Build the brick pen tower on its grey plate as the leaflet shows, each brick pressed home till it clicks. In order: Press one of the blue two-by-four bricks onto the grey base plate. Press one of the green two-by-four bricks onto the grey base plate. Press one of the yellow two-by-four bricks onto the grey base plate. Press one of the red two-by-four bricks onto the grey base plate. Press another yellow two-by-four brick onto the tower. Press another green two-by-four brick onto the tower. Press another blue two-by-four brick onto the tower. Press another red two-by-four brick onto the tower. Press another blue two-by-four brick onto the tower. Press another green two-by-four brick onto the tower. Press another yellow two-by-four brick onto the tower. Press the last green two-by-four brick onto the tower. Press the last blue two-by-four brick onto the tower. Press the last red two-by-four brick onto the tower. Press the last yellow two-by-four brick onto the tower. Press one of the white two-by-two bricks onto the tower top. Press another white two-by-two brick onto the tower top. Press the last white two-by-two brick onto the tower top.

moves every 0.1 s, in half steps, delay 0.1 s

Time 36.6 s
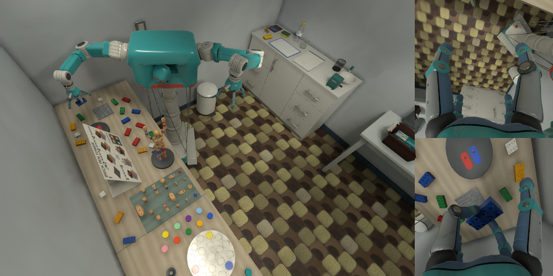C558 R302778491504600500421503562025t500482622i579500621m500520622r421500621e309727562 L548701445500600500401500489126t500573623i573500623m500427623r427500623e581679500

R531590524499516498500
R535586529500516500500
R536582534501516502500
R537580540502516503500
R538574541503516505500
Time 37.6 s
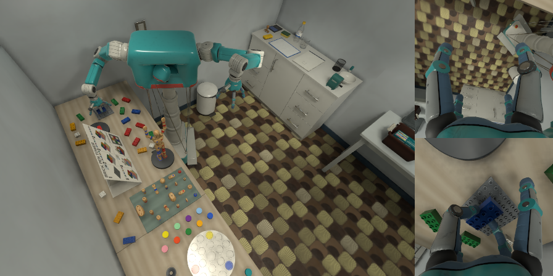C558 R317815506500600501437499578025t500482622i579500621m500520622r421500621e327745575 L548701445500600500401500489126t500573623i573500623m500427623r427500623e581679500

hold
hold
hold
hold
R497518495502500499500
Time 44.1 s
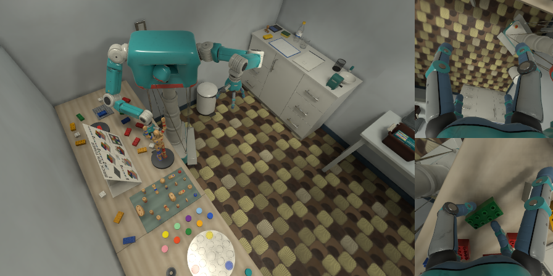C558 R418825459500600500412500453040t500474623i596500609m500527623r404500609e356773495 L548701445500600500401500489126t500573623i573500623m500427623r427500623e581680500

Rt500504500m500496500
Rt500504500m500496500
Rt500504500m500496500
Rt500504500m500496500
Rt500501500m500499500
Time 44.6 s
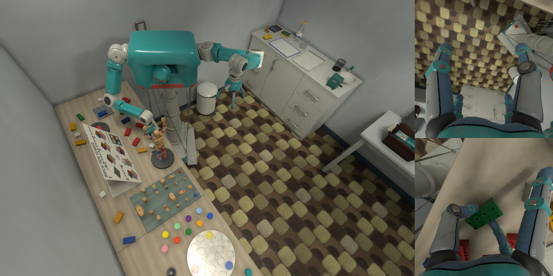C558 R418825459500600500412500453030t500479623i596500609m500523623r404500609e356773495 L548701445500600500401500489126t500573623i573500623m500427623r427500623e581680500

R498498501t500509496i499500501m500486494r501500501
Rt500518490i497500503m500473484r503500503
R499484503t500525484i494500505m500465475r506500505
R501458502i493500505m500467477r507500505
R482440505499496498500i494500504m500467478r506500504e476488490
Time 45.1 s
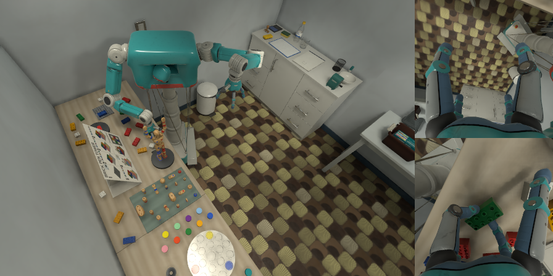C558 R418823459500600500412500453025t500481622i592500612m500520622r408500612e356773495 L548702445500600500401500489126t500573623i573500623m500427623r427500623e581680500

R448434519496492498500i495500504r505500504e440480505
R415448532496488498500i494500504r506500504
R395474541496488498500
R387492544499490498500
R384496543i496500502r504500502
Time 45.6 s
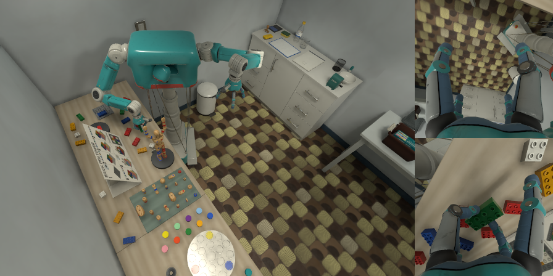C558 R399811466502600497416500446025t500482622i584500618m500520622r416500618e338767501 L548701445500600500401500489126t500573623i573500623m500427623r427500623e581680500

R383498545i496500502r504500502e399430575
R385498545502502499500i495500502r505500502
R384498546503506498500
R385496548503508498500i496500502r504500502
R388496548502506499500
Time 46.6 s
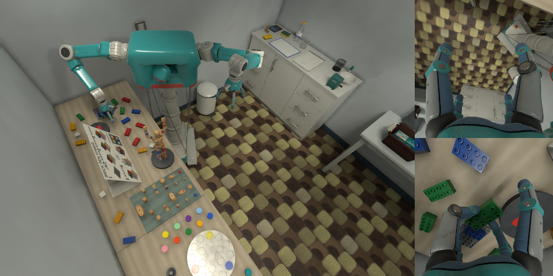C558 R336811492503600500415503447025t500482622i576500622m500520622r424500622e299715536 L548701445500600500401500489126t500573623i573500623m500427623r427500623e581679500

R393508559501480502500
R395514563499476503500
R408516561499476503500e503454469
R434514553499478503500e502470464
R461508532499484503500e502490482
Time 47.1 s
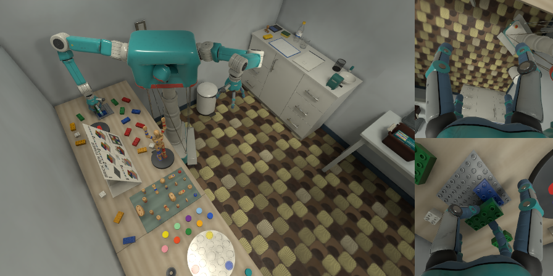C558 R309814508501600501428501431025t500482622i576500622m500520622r424500622e299694532 L548701445500600500401500489126t500573623i573500623m500427623r427500623e581679500

R486504515e500500490
Re500500493
R500498500
R501498502500500500500
hold
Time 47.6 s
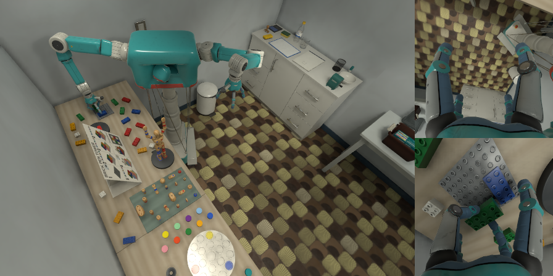C558 R305816511500600501431501428025t500482622i576500622m500520622r424500622e299692528 L548701445500600500401500489126t500573623i573500623m500427623r427500623e581679500

hold
R498498501
hold
R500498500
hold
R500508500500502500500
R502526499500506500500
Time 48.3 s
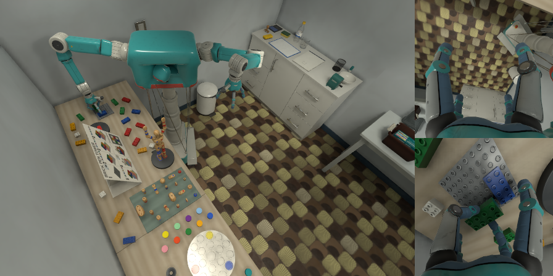C558 R305816511500600501431501428025t500482622i576500622m500520622r424500622e299692528 L548701445500600500401500489126t500573623i573500623m500427623r427500623e581679500

R504534499500508500500
R504526499
R502514499
R502510499
R500506500
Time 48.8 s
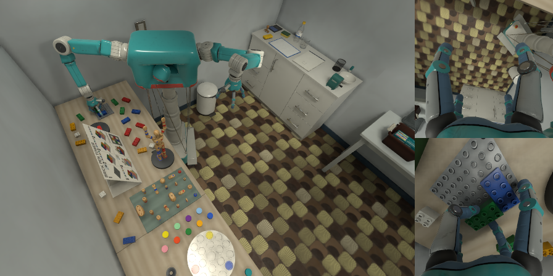C558 R306822511500600501428501430025t500482622i576500622m500520622r424500622e298701534 L548701445500600500401500489126t500573623i573500623m500427623r427500623e581679500

hold
hold
hold
hold
hold
R498510501
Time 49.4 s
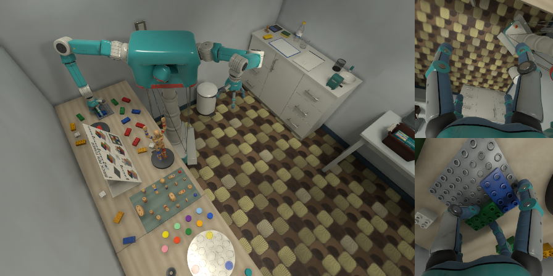C558 R306823511500600501428501430025t500482622i576500622m500520622r424500622e298702534 L548702445500600500401500489126t500573623i573500623m500427623r427500623e581679500

R498518501
R498522501
R499524503
R499520503
hold
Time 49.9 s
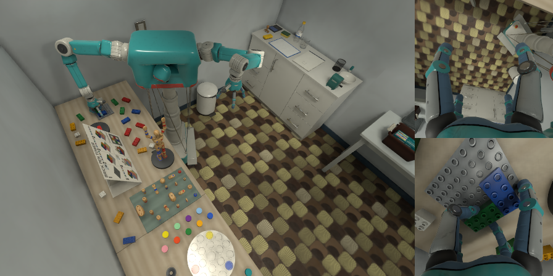C558 R306825510500600501428500430025t500482621i576500622m500520620r424500622e298704535 L549702445500600500401500489126t500573623i573500623m500427623r427500623e581679500

R499518503
hold
Rt500518491m500474487
R499512503t500506498m500490497
R499504503t500499500m500500501
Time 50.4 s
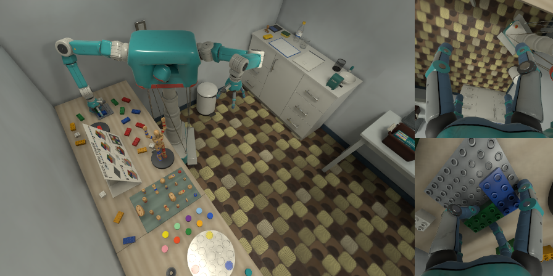C558 R306825510500600501428500430025t500481621i576500622m500520620r424500622e298704536 L549702445500600500401500489126t500573623i573500623m500427623r427500623e581679500

R499500503t500498500m500501500
R499492503t500497500m500503500
R501480502t500497500m500503500
R502470499t500490501i510500495m500510501r490500495
R499462498499500503500i513500492m500510502r487500492
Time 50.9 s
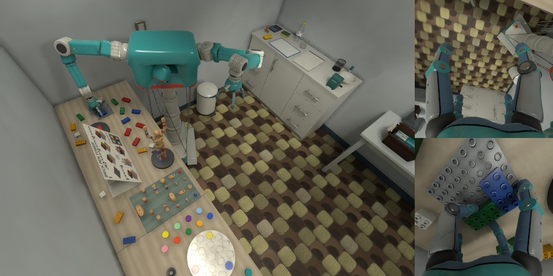C558 R306823511500600501428501430032t500477622i576500622m500523621r424500622e298702535 L548701445500600500401500489126t500573623i573500623m500427623r427500623e581679500

R498460501t500492501i516500490r484500490
R501472502500500500500i512500491r488500491
Ri509500493r491500493
hold
Rt500499500i502500498r498500498
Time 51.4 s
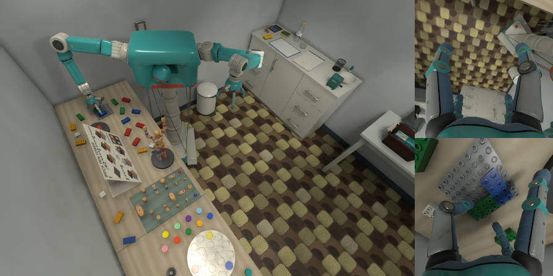C558 R306816510499600501428500430051t500468623i593500612m500532623r407500612e299693530 L548701445500600500401500489126t500573623i573500623m500427623r427500623e581679500

Ri503500497r497500497
hold
hold
hold
R501498502
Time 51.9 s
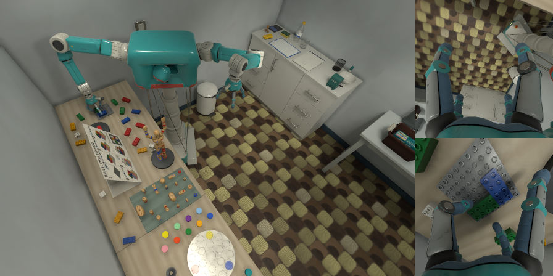C558 R306816510499600501428500430052t500467623i593500612m500533623r407500612e299693530 L548701445500600500401500489126t500573623i573500623m500427623r427500623e581679500

hold
hold
hold
R498476501e506472469
R498458501e513446438
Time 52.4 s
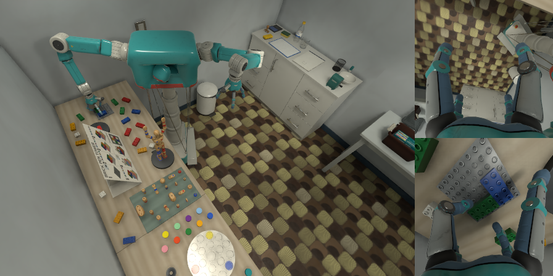C558 R306816511499600501428500430052t500467623i593500612m500533623r407500612e299693530 L548701445500600500401500489126t500573623i573500623m500427623r427500623e581679500

R503456501e518446434
R503464501e519460443
R501480502
R499492503 L499496503
hold
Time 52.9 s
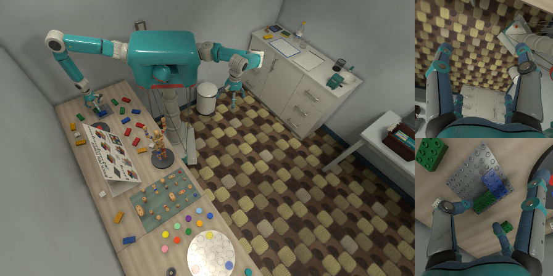C558 R307808510499600501428500430052t500467623i593500612m500533623r407500612e303682516 L548702445500600500401500489126t500573623i573500623m500427623r427500623e581680500

hold
hold
hold
hold
hold
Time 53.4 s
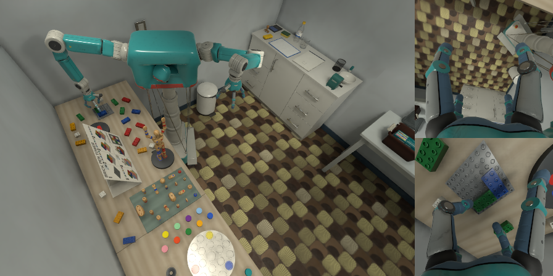C558 R306807511499600501428500430052t500467623i593500612m500533623r407500612e303682516 L548701445500600500401500489126t500573623i573500623m500427623r427500623e581679500

hold
R489498488500506500500
R477500474501510502500
R474502469501512502500
R469504463501514502500
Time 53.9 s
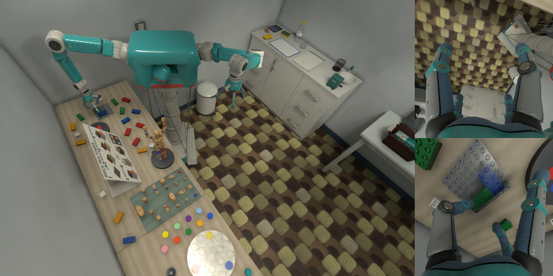C558 R304808508499600501426500433052t500467623i593500612m500533623r407500612e303682516 L548701445500600500401500489126t500573623i573500623m500427623r427500623e581679500

R459504451500518500500
R454506440500520500500
R445508431500524500500
R431506421500528500500
R419504415498530501500
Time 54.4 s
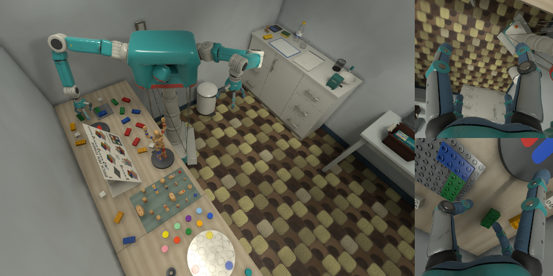C558 R292809493499600502415500448052t500467623i593500612m500533623r407500612e299692527 L548701445500600500401500489126t500573623i573500623m500427623r427500623e581679500

R415506415497528499500
R424510429497524499500
R449514455500516500500
R472514478
R488508494498502501500
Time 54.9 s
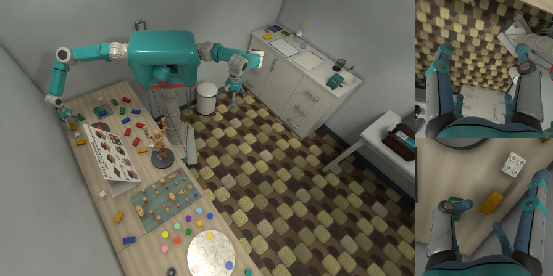C558 R273812474500600501405501469053t500467623i593500612m500533623r407500612e299715525 L548701445500600500401500489126t500573623i573500623m500427623r427500623e581679500

hold
hold
hold
hold
R500522493t500504500m500495500
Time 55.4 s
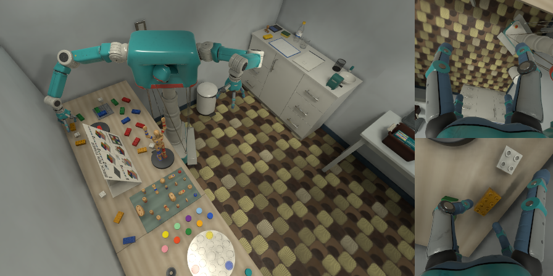C558 R271814473500600500405500470053t500467623i593500612m500533623r407500612e300718524 L548701445500600500401500489126t500573623i573500623m500427623r427500623e581679500

R501546487
R502550492t500504500
R501538497t500504500m500495500
R500520500t500504500m500495500
R500508500t500504500
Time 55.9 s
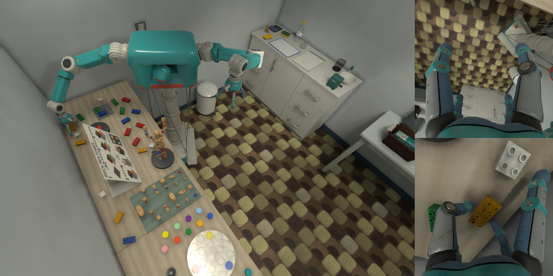C558 R271823471500600500405500470043t500471623i593500612m500528623r407500612e302728521 L548701445500600500401500489126t500573623i573500623m500427623r427500623e581679500

Rt500504500m500495500
Rt500504500m500495500
Rt500504500m500495500
Rt500504500m500495500
Rt500501500m500499500
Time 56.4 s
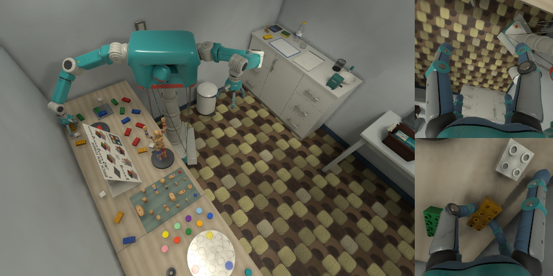C558 R271825471500600500405500470031t500477623i593500612m500521623r407500612e303729521 L548701445500600500401500489126t500573623i573500623m500427623r427500623e581679500

Rt500509496i502500498m500485493r498500498
Rt500519490i499500500m500473483r501500500
Rt500525484i497500502m500465474r503500502e503510508
Ri496500503m500467476r504500503e507524514
Rt500525485i497500502m500467477r503500502e511532519
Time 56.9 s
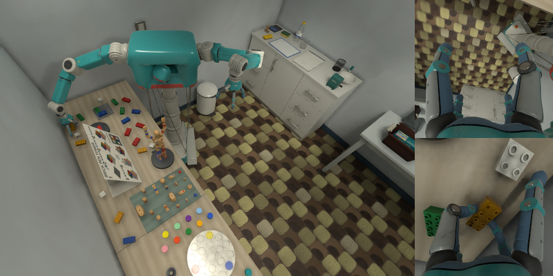C558 R271825471500600500405500470026t500479622i590500614m500518622r411500614e303730521 L548702445500600500401500489126t500573623i573500623m500427623r427500623e581680500

Rt500524486i498500501r502500501e514538517
R500498500e516538516
R500496500498498501500e515534514
Re518536512
Re522540507
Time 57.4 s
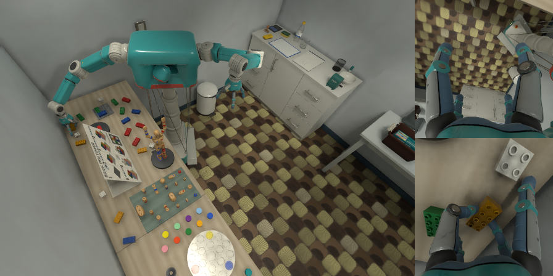C558 R271825471500600500405500469025t500480622i582500620m500519622r418500620e307739526 L548701445500600500401500489126t500573623i573500623m500427623r427500623e581680500

Re523542501
R499498498e523538499
Re515526497
hold
hold
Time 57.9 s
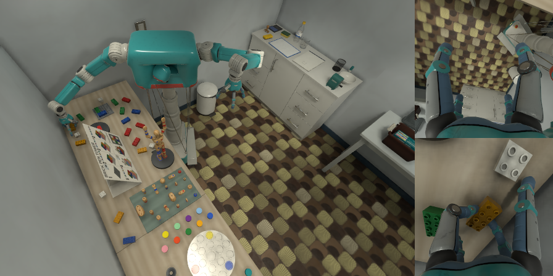C558 R271825471500600500405500469025t500480622i581500620m500519622r419500620e312748527 L548702445500600500401500489126t500573623i573500623m500427623r427500623e581680500

hold
hold
R499480503500502500500
R499460503503504501500
R505446507503504501500
R514438513500508500500
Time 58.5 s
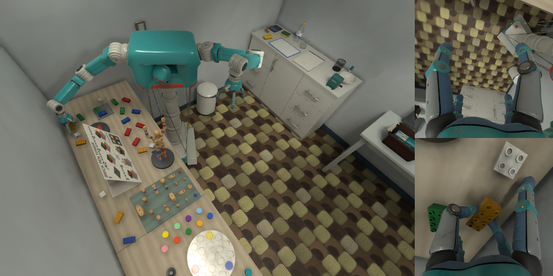C558 R271821471500600501404500471025t500480622i581500620m500519622r419500620e311747528 L548701445500600500401500489126t500573623i573500623m500427623r427500623e581680500

R532444536500526500500
R550458558498544501500
R564476575497558499500
R568486582499568498500
R571494582501574497500
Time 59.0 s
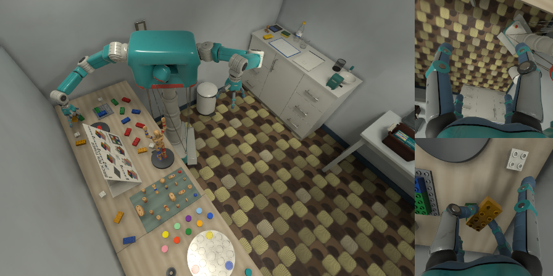C558 R282809483499600500400499501025t500480622i581500620m500519622r419500620e312744548 L548701445500600500401500489126t500573623i573500623m500427623r427500623e581680500

R570500580500576500500
R570504583500576500500
R570506588499572498500
R571510592501566497500
R565516587501558497500
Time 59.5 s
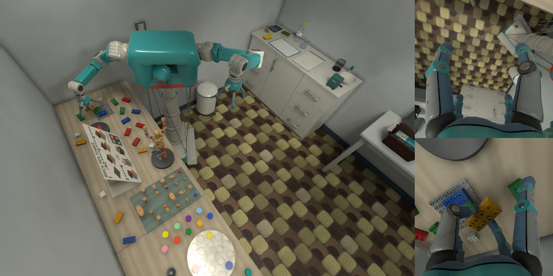C558 R301809506500600500424500565025t500480622i581500620m500519622r419500620e330750573 L548701445500600500401500489126t500573623i573500623m500427623r427500623e581680500

R551524570501542497500
R530526547500524500500
R513518523502512499500
R505506507
hold
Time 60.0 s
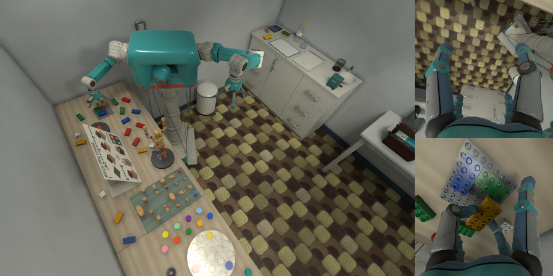C558 R313815522501600500450501587025t500480622i581500620m500519622r419500620e347752585 L548701445500600500401500489126t500573623i573500623m500427623r427500623e581680500

hold
hold
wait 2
R498520504500494500500
R497538507500490500500
R498534504500492500500
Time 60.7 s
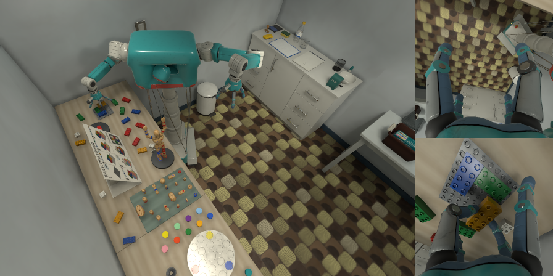C558 R313817522502600500449501586025t500480622i581500620m500519622r419500620e347752584 L548701445500600500401500489126t500573623i573500623m500427623r427500623e581680500

R498520501
R500512500
R500508500
hold
hold
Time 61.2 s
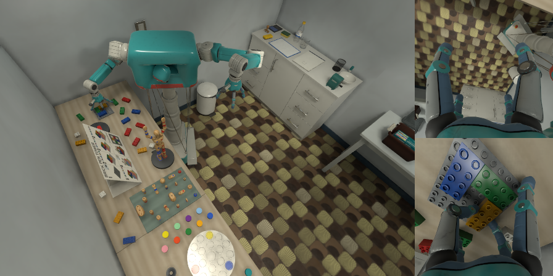C558 R312823523502600500446501584025t500480622i581500620m500519622r419500620e348754583 L548701445500600500401500489126t500573623i573500623m500427623r427500623e581680500

hold
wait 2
R500510500
R500520500
R500524500
R500526500
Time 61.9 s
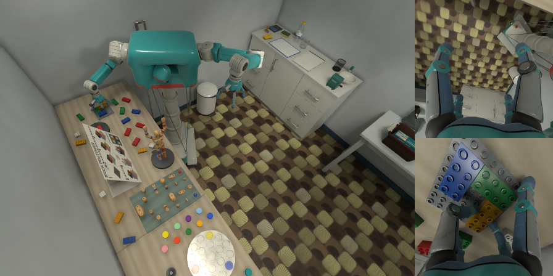C558 R312824523501600500446501584025t500480622i581500620m500519622r419500620e348754583 L549702445500600500401500489126t500573623i573500623m500427623r427500623e581679500

R500522500
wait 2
R498514501t500512494i502500499m500481491r498500499
R498506501t500501500i501500500m500499500r499500500
R500500500t500499500m500501500
R500494500t500498500m500502500
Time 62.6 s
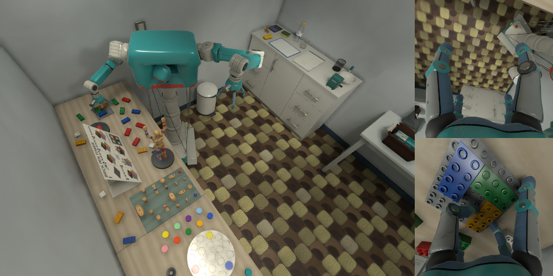C558 R312825523501600500445501584026t500480621i582500620m500519621r418500619e348754583 L549702445500600500401500489126t500573623i573500623m500427623r427500623e581680500

R501482502t500497500m500502500
R501470502498500501500t500491500i504500498m500509500r496500498
R498462501t500489501i509500494m500511501r491500494
R502458496500498500500t500492501i510500493r490500493
R523444474502490499500i507500495r493500495
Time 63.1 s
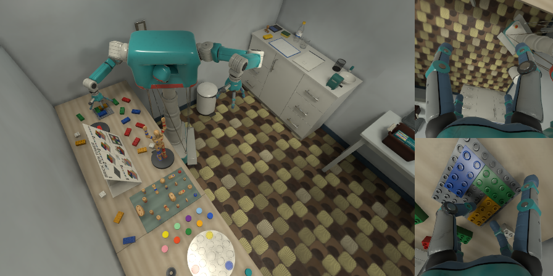C558 R312819523501600499446501584043t500471622i585500617m500527622r415500617e348752584 L548701445500600500401500489126t500573623i573500623m500427623r427500623e581680500

R545436449502482499500e472494488
R567454427500472500500i504500497r496500497e467510469
R582478414499466498500t500499500i504500497r496500497
R588492413499462498500
R592496415499460498500i503500497r497500497
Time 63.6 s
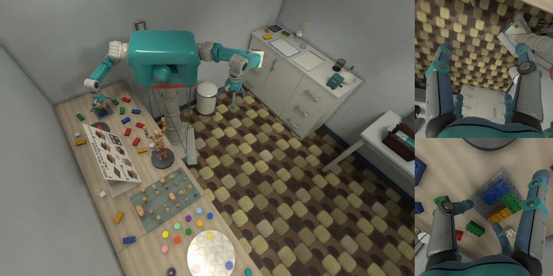C558 R326808508502600500430501571052t500467623i593500611m500533623r407500611e341754578 L548702445500600500401500489126t500573623i573500623m500427623r427500623e581680500

R595496420499460498500
R598494423499458498500
R594494428499462498500e474528406
R586494431497466499500e471520401
R574498434498472501500e485520404
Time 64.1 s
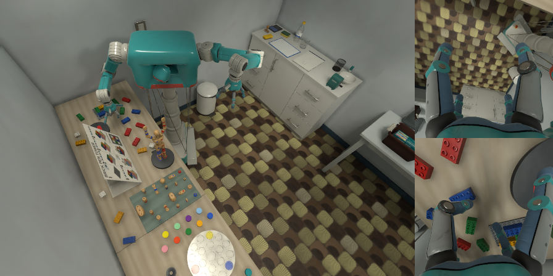C558 R352807485502600500408502540052t500467623i596500609m500533623r404500609e335765555 L548701445500600500401500489126t500573623i573500623m500427623r427500623e581679500

R565504436500478500500e488514401
R559512435500482500500e499514403
R554520434498482501500e517518415
R542524449498488501500e524516440
R526522467500492500500
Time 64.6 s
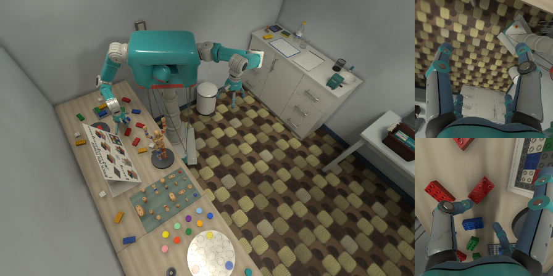C558 R370810467500600500402500519052t500467623i596500609m500533623r404500608e334770529 L548701445500600500401500489126t500573623i573500623m500427623r427500623e581680500

R511512485
R505504497
R501500502
hold
hold
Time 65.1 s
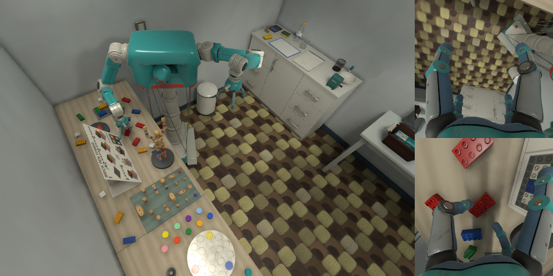C558 R373813462500600500401500516052t500467623i596500609m500533623r404500608e337771524 L548701445500600500401500489126t500573623i573500623m500427623r427500623e581679500

R499524496t500504500m500496500
R500550490
R501554494t500504500
R499542498t500504500m500496500
R499524503t500504500m500496500
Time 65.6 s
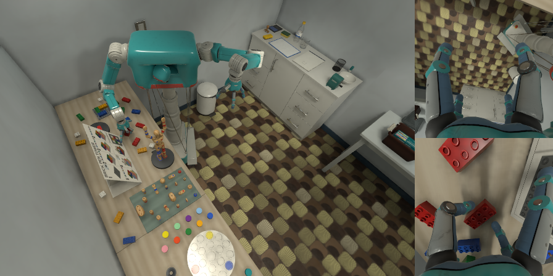C558 R373823461500600500401500516045t500471623i596500609m500529623r404500608e338772524 L548701445500600500401500489126t500573623i573500623m500427623r427500623e581679500

R501508502t500504500m500496500
Rt500504500m500496500
R500498500t500504500m500496500
Rt500504500m500496500
Rt500504500m500496500
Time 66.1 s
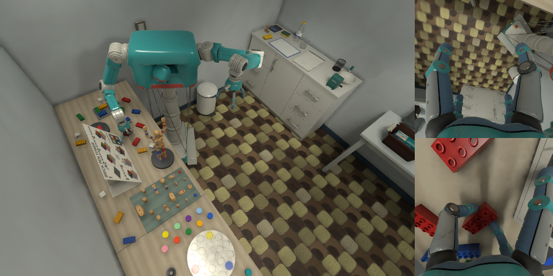C558 R373826461500600500401500516033t500477623i596500609m500524623r404500608e339773525 L548701445500600500401500489126t500573623i573500623m500427623r427500623e581679500

Rt500504500m500496500
Rt500502500m500496500
R500494500t500508496i498500502m500487494r502500502
R498480501t500518490i496500504m500474485r504500504
R498462501t500525484i495500504m500465475r505500504
R493444505500492500500t500524485i495500504m500467476r505500504
